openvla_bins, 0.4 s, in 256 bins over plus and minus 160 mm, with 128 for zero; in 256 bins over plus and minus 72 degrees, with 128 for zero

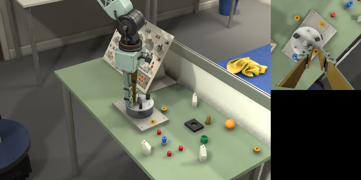R -19 37 1469, 0 84 55, -42 50 -76, 23. Base. Camera 1693, 1 -84 -55

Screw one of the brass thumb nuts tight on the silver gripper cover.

128 128 128 128 133 131 19 128 128 128
